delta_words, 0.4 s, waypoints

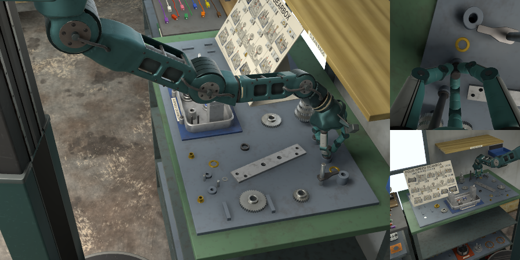R 365 1024 1069, 16 98 -8, -99 15 -7, 11, tips 0 -12 152, 12 7 153, -13 8 152. Base. Camera 1941, -1 66 75, 100 1 0

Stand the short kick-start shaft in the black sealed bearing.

R left 1 up 9 open 6t500521486i469483477m530483478 B500500500
